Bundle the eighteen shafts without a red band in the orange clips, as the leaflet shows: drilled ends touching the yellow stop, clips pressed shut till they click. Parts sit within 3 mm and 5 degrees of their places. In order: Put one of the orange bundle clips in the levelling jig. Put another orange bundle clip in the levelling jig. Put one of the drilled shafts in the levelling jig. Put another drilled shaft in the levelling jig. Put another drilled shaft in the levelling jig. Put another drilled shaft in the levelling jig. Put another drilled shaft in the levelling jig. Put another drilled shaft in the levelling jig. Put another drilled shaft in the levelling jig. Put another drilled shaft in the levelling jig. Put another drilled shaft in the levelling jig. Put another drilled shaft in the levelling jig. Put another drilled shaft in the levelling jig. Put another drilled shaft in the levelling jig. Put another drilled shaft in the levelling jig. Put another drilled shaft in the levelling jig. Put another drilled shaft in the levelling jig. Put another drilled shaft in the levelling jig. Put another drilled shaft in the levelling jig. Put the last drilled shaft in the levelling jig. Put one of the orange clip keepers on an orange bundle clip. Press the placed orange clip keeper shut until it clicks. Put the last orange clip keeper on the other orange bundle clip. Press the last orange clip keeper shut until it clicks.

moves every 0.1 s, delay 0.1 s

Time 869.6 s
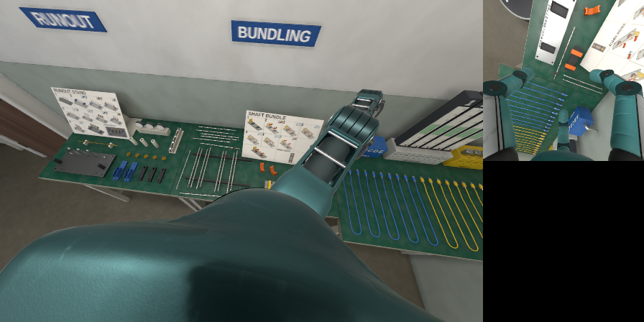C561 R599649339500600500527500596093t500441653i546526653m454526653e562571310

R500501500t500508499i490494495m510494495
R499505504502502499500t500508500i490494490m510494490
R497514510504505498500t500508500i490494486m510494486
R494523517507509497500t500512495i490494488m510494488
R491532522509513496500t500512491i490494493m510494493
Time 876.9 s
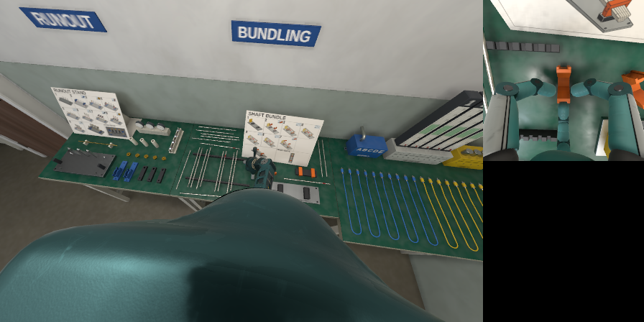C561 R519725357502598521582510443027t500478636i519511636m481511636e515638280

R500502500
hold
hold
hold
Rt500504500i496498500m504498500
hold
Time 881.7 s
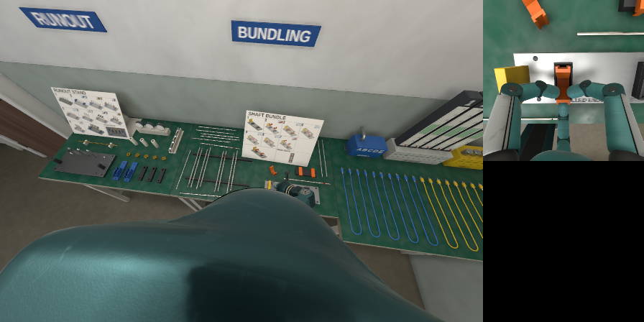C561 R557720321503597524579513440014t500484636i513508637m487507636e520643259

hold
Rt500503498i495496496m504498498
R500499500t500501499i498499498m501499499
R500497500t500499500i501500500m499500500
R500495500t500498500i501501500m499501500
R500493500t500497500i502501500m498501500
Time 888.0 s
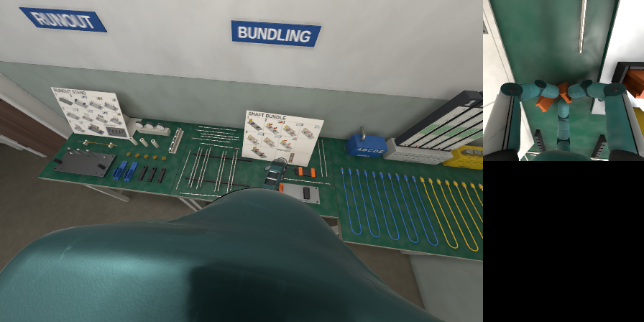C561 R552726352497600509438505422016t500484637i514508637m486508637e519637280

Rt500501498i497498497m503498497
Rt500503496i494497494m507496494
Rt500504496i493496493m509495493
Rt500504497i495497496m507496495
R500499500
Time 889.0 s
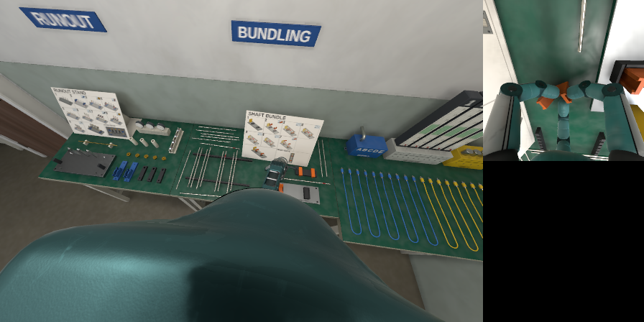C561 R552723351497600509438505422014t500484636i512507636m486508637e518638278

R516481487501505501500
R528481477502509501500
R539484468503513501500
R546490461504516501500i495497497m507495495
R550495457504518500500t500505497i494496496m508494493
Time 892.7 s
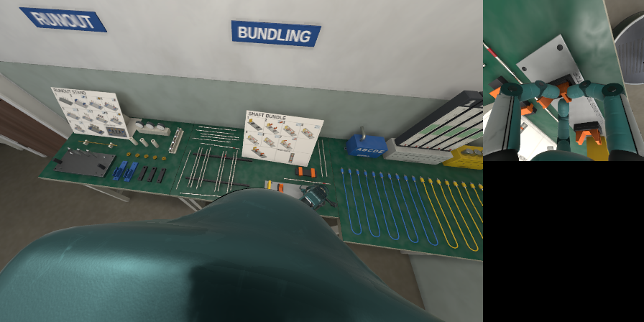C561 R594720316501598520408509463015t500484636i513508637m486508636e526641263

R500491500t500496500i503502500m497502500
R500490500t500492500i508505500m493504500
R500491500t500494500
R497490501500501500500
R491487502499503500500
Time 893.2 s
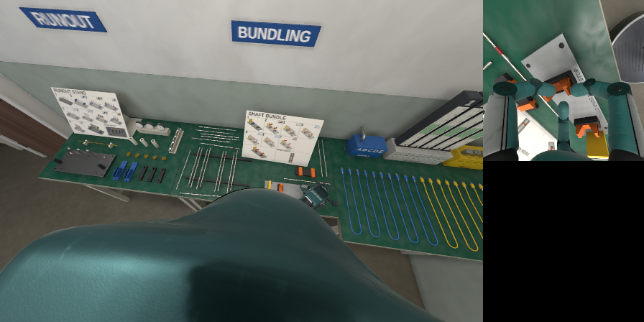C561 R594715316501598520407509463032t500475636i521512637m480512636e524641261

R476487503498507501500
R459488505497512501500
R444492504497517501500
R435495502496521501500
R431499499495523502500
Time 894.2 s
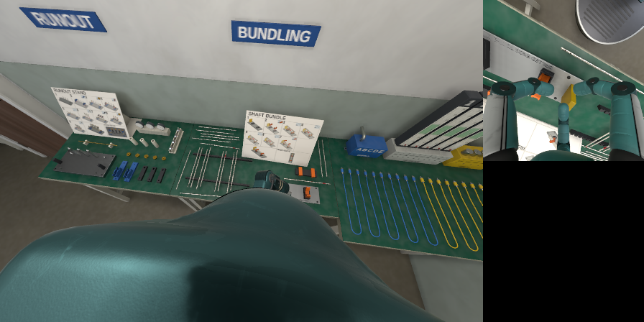C561 R540709313506600506404504527034t500475636i522513637m478512636e505645251

R456519486496522505500
R464523486497519505500
R473525489498515504500
R483524493498509504500
R492520497499505503500
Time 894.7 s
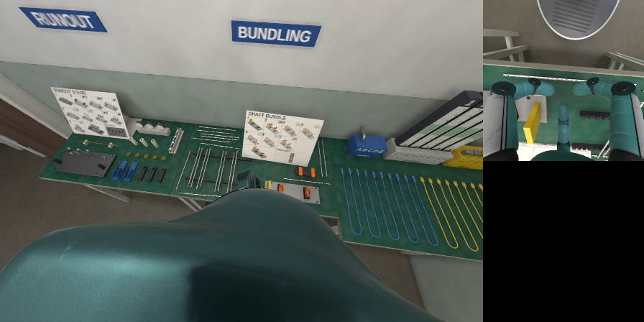C561 R521720306502600501419501559034t500475636i522513637m478512636e504645253

R497515499
R499509499
R500503500
hold
hold
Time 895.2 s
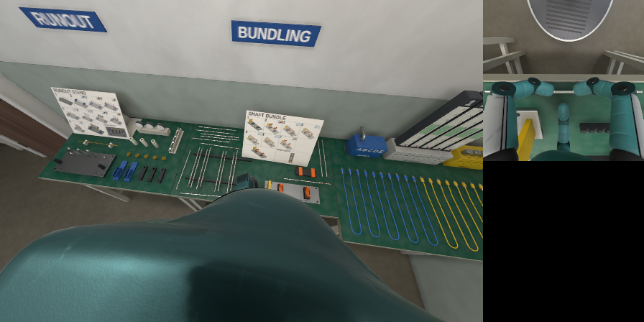C561 R520726306500600500421500561034t500475636i522513637m478512636e504645255

R500504500t500506500i495497499m504498500
R500508500
R500508500i495497500
R500506500t500503500i496498500m504498500
R500504500i496498500m504498500
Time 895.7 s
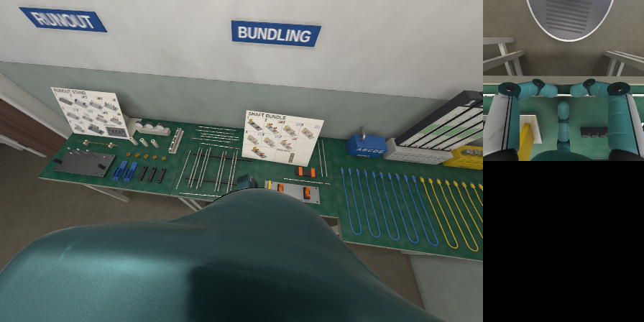C561 R520729306500600500421500561023t500481636i517510636m482510636e504645256

R500503500t500503500i496498500m504498500
Rt500503500i496498500m504498500
Rt500504500i496498500m504498500
Rt500504500i496498500m504498500
Rt500504500i496498500m504498500
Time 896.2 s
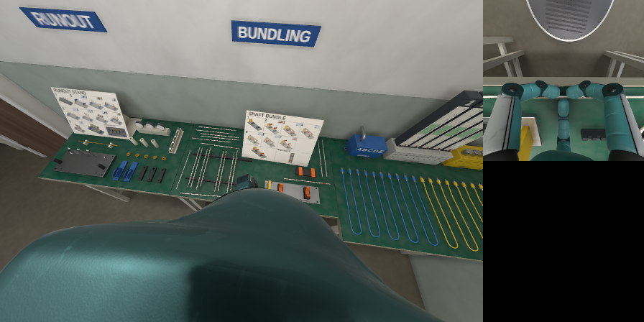C561 R520729306500600500421500561011t500486636i511507636m488507636e504644257

Rt500504500i496498500m504498500
Rt500504500i496498500m500500501
Rt500504501i495497500m499500500
Rt500505500i495497499
R500500500t500505500i495497499
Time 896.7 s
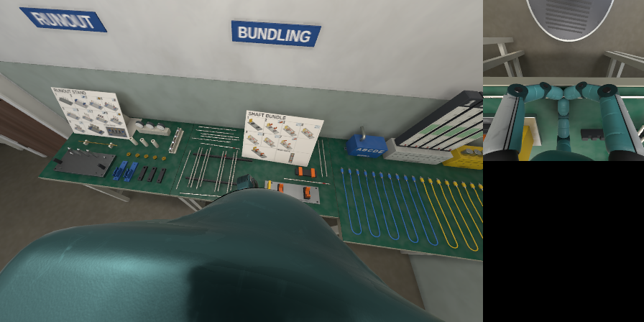C561 R520729306500600500421500561004t500491637i507504637m488507637e505645257

R500499500t500501498i497498497m504498497
R500497500t500502497i495497496m506496496
R500493500i495497495
R500488501t500505497i493496495m508495496
R502482502502503499500i493496494m509495495
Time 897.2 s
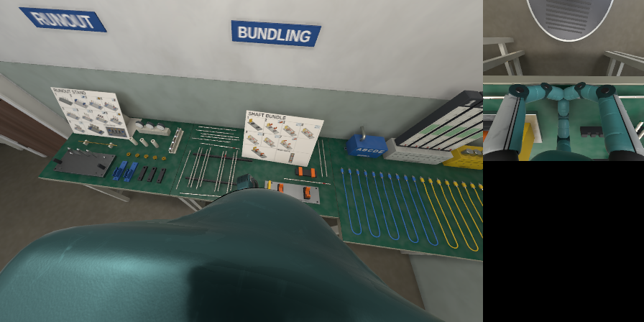C561 R520726306500600500421500561004t500492637i507504637m488507637e504645255

R505476506504508499500i492495494
R511472512509518498500t500506496i491495493m510494494
R517472519514527495500t500506495i491495492m511494493
R524474527519535490500t500507495i490494492
R530476534521541486500t500507494i490494491m512493492
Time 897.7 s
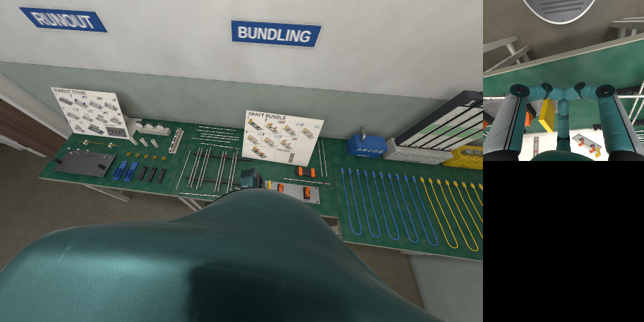C561 R527712315512597519449490586003t500492637i507504638m488507637e505645254

R535482537520544483500t500508494i489494490
R538488538516545481500m513493491
R538494534509546484500
R537498527504547491500
R536498516501548501500
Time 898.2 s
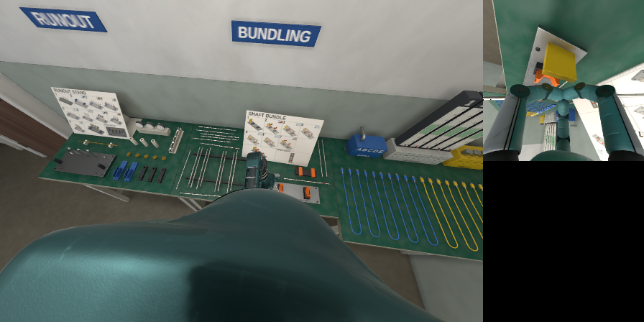C561 R549706332555583510524472593002t500493637i506504638m488507637e510639279

R534496505501549509500
R531495496504550515500
R528495490507550518500
R527495487511549516500
R527496486513549513500
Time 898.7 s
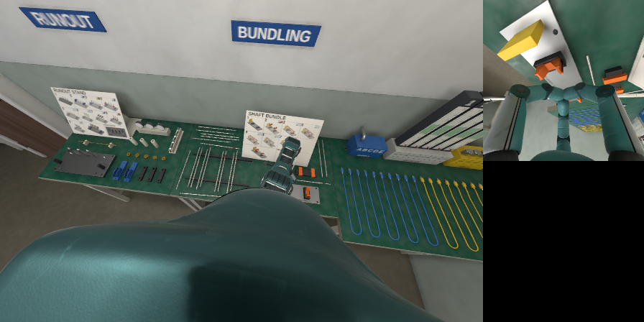C561 R564704329525594478593483532002t500493637i506504637m488507637e533624295

R527499487514549510500
R526503488515548507500
R524508489514542504500
R520512491513535502500
R514515494510524500500
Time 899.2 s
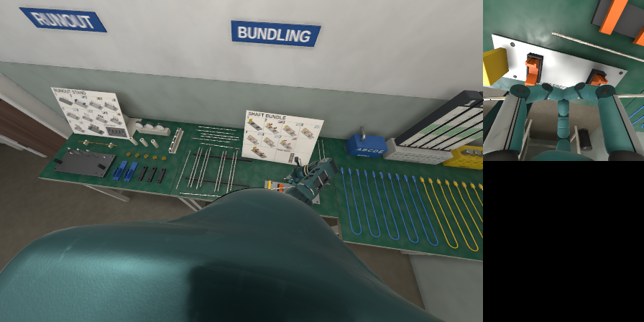C561 R576707324500600495586498450002t500493637i506504637m488507637e543629279

R507516496506514499500
R503514499
R500510500
R500504501
R500501500500500500500
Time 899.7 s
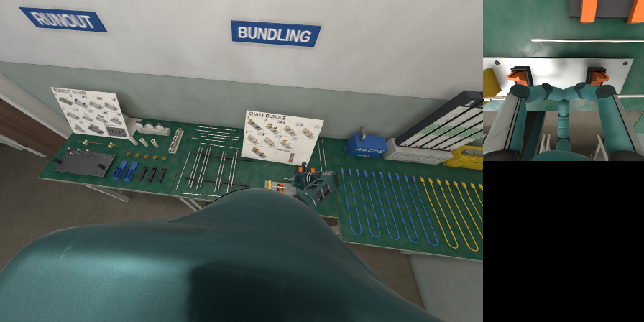C561 R579713323500600500579500439002t500493637i506504637m488507637e543630276

R500500500t500506495i490494492m511493493
Rt500505496i492495493m510494494
R499500500
R499505500500501500500
R498510500500502500500
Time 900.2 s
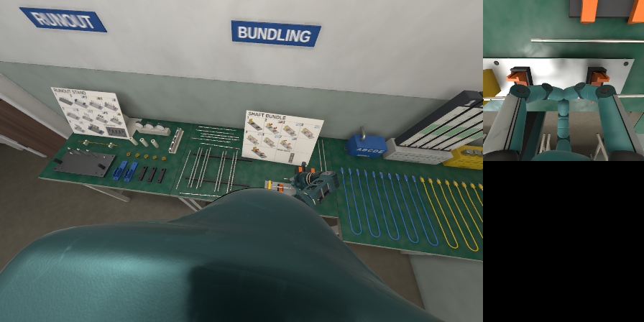C561 R578714323500600500579500439002t500493637i506504638m488507637e544630277

R497512500
R497513500
R497512500
R497510501t500506495i491495492
R497506501t500505496i492495493
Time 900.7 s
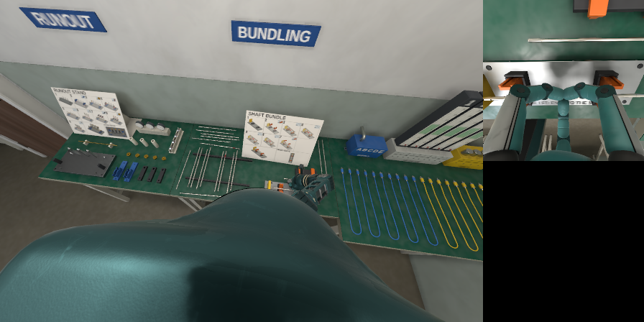C561 R577721323500600500578500438002t500493637i506504638m488507637e546627279

R497502501500501500500
R496501500
R496500500
Rt500506495i491495492
Ri490494492m511493493
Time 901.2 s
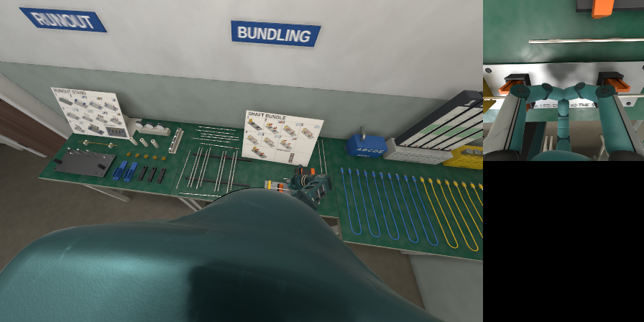C561 R576721324500600500578500437002t500493637i506504638m488507637e545628279

Rt500507494i489494490m512493491
Rm513493491
hold
Rt500501496i495497493m507496494
R498499500t500491500i507504498m498501498
R498495500t500484500i515508499m491505500
R498490500t500483502i516509500m489506501
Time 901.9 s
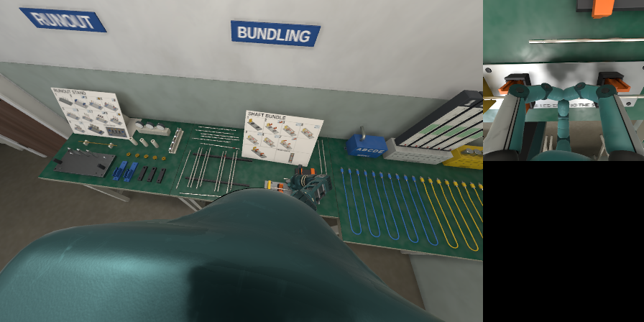C561 R575721324500600500578500437007t500488636i509505636m488507635e544628278

R494485501t500489501
R487480504t500496500i505503501
R471478507500499500500m499501500
R455479509
R442483509
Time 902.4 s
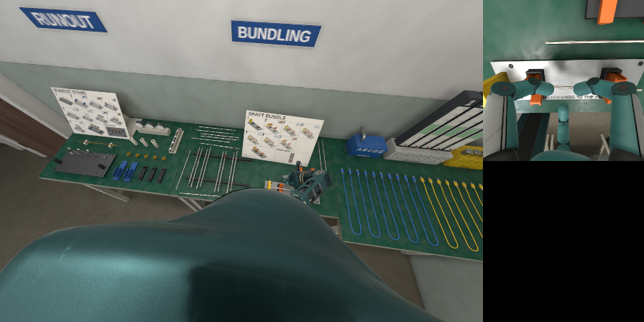C561 R566711326500600500578500438035t500475637i523513637m478513637e530637272

R434488508500499500500
R433495504
R435499501500499501500
R438500499500499501500
R441500498
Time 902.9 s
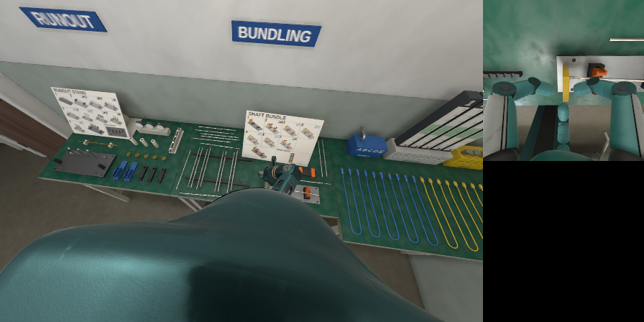C561 R533707329501600500579499439035t500475637i523513637m478513637e511644260

R444501497
R445501496501499501500
R446500496
R447500496500499501500
R448500497500499501500
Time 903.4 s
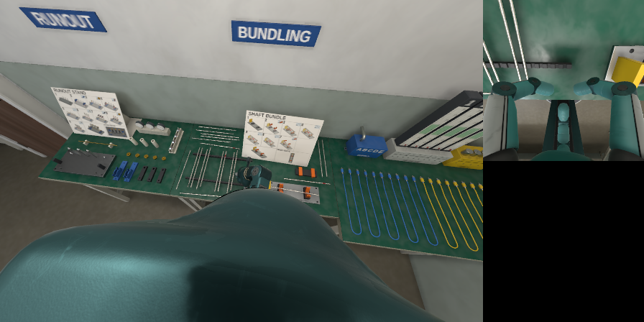C561 R502707327501600500580499440035t500475637i523513637m478513637e505645251

R448500497
R446502497500499501500
R444505496
R443511494501499501500
R444518492501498501500
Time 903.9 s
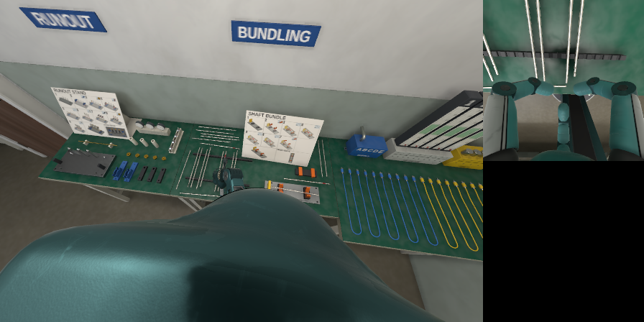C561 R473709325501600500581499441035t500475637i523513637m478513637e503645251

R450523490
R457525490
R471525492
R484523496
R494517498
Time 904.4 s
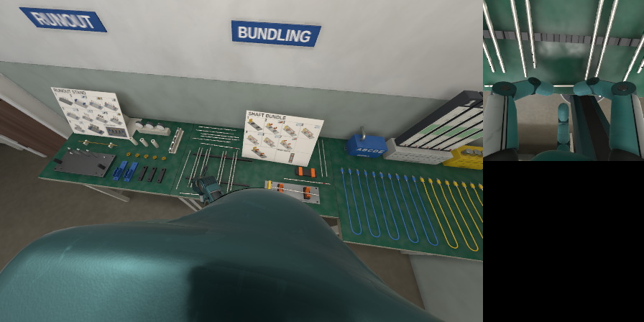C561 R451721320501600500582500443035t500475637i522513637m478513637e498644257

R498511500
R500506500
R501502500500500500500
hold
R500500500
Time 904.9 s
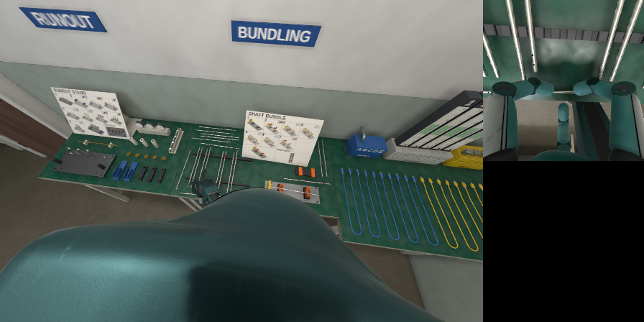C561 R450726320500600500582500442035t500475637i522513637m478513637e498644258

Rt500503500i497498500m503499500
R499504500t500506500i495497500m504497500
R499508500
R499508501t500504500i495497500m504497500
R500506501t500503500i495497500m504497500
R500504500t500503500i495497500m504497500
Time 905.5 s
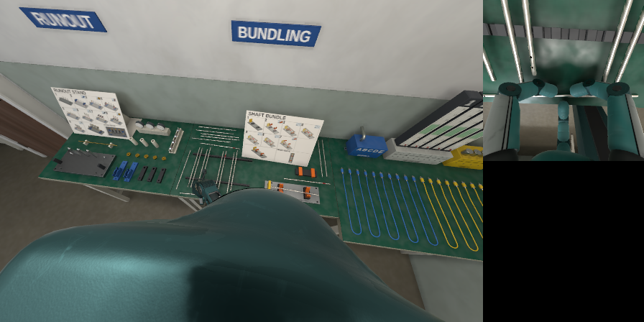C561 R449729320500600500582500443021t500481637i516509637m483510637e497644259

R500503500t500504500i495497500m505497500
Rt500504500i495497500m505497500
Rt500504500i495497500m505497500
Rt500504500i495497500m505497500
Rt500505500i495497500m501500500
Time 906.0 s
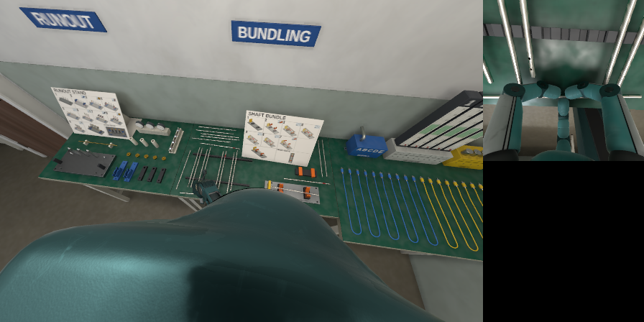C561 R449729320500600500582500443008t500487637i510506637m489506637e496644260

Rt500505499i495497499
Rt500505500i495497499m500500499
R500501499t500505500
Rt500501499i497498498m504498498
Rt500502497i495497495m506496496
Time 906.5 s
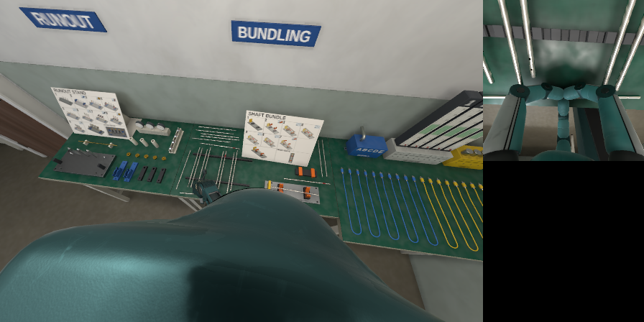C561 R449729320500600500582500443003t500492638i507504638m488507637e496644260

R500500499
R500497499t500504497i494496495m507496496
R500492500
R501488501t500505497i493496495m508495496
R505481502i492495494m509495495
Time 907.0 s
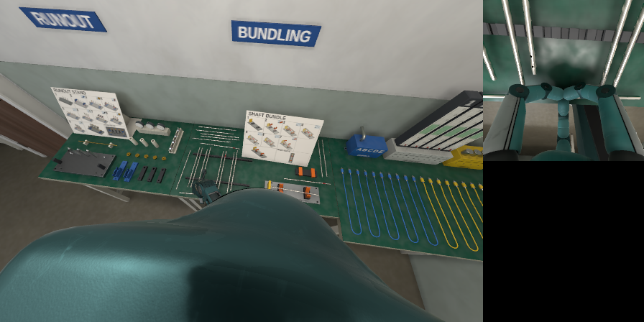C561 R450726320500600500582500443003t500492637i507504637m489507637e497644258

R512475504t500506496i491495493m509495494
R525470508t500506495m510494493
R538468511t500507495i490494492
R549468512i489494491m511493492
R556470511499501500500t500507494m512493492
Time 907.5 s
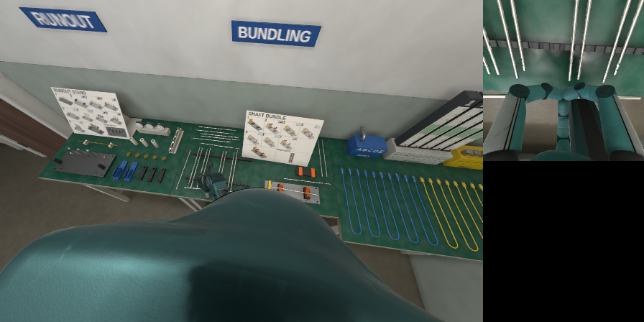C561 R465710324500600501582501442003t500492637i506504638m489507637e503645252

R559476508t500508494i488493490m513493491
R558483507
R557491505
R557497505500501499500
R557500504
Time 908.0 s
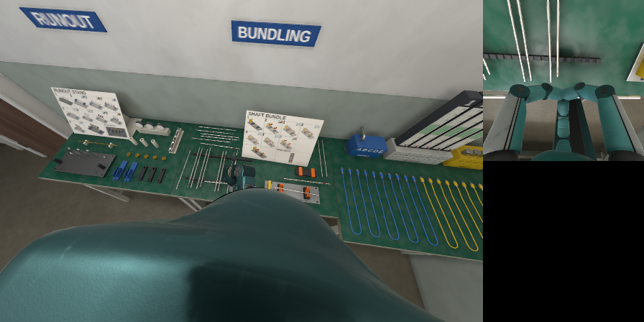C561 R496702327499600500581501441002t500492637i506504638m488507637e505645251

R556501504
R557500504
R558500504500501499500
R561500503
R563500502
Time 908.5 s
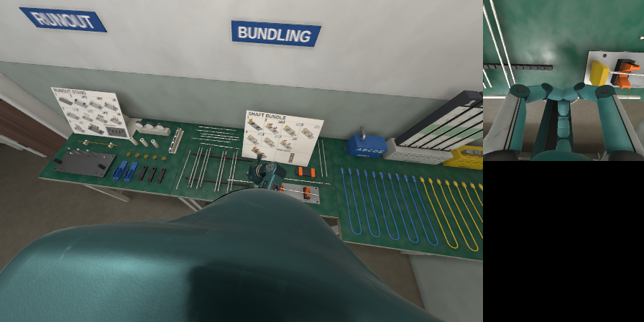C561 R527702329499600501580501440002t500492637i506504638m489507637e511644260

R565500500499501499500
R567501498
R570503494
R570505490500501499500
R563510487
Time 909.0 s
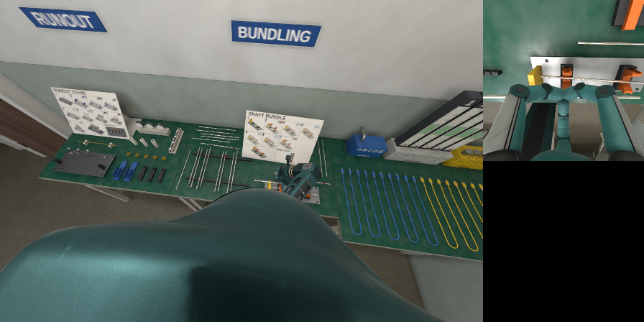C561 R564704326499600500579501439002t500492637i506504638m489507637e530638271

R553514486
R537516489
R521516493
R508513497
R501508499
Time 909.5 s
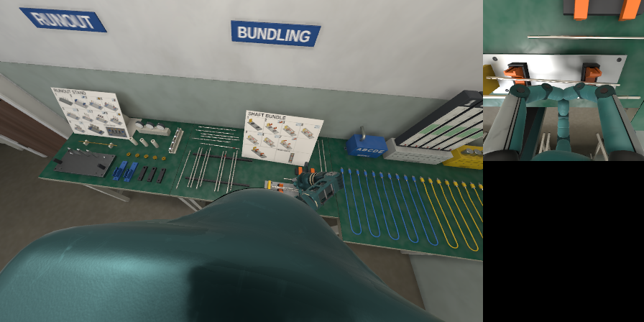C561 R581712321500600500579500439002t500492637i506503638m489507637e545629276

R499504500t500506494i490494491m511493492
Rt500505496i491495493m510494494
hold
hold
R500500502
R501500504
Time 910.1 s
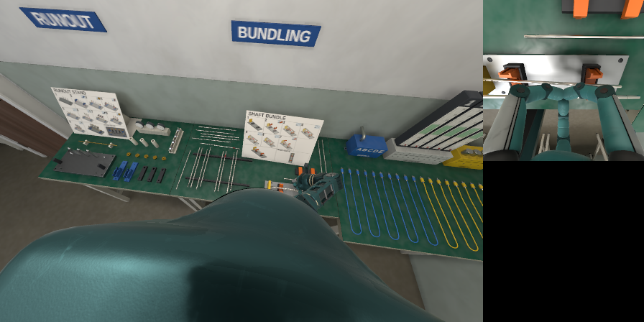C561 R581713321500600500579500439002t500492637i506503638m489507637e545629276

R501500504500501500500
R500500503
R499504502
R498509501
R498511500
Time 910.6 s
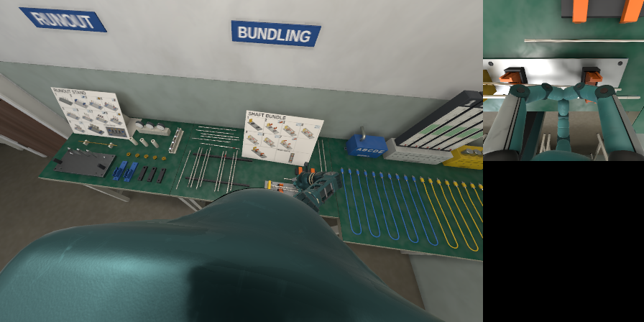C561 R581714323500600500579500438002t500492637i506503638m489507637e547627278

R498512500
R497511500t500506495i491495492m510494493
R497508500
R497505500
R497502501m510494494
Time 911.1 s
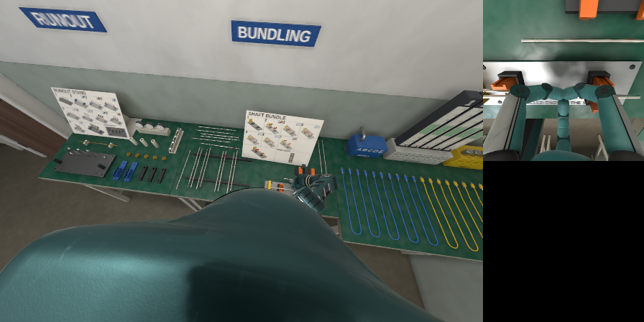C561 R580720323500600500579500438002t500492637i506504638m489507637e550624281

R496501501
R495501500i490494492m511494493
R494500500t500507495i489494491m512493492
Rt500508494i488493490m513493491
hold
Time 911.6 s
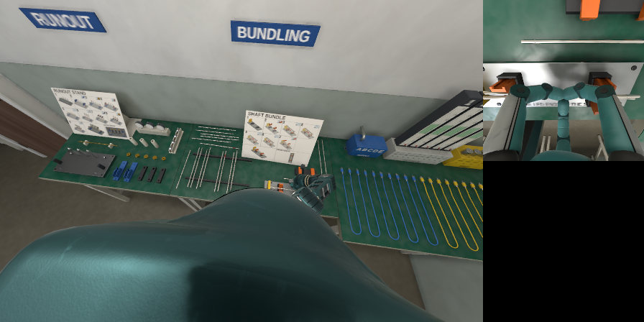C561 R579720323501600501579500438002t500493637i506504638m489507637e548625280

hold
R496501499t500505494i491495491m511494492
R497500499t500496497i501500495m503499496
R497496500t500486499i512507498m493504499
R496492500t500484501i516509500m490506500
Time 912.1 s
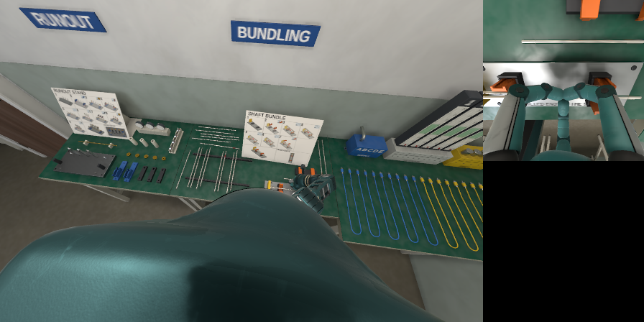C561 R579719323500600500579500438007t500488635i509505636m488507635e548625280

R494487502t500485502i516509501m488507502
R488483504t500493501i508505501m493504501
R473481508m498501500
R457483511499501500500
R444488512499502500500
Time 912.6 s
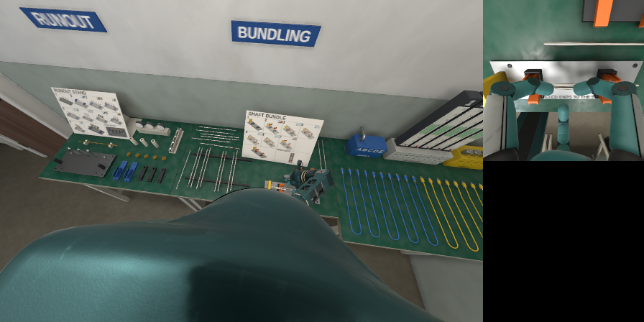C561 R568711327500600500578500438035t500474637i523513637m478513636e533635274

R437493512500502500500
R436498511501502500500
R438500510501502501500
R441500509500502501500
R443500509
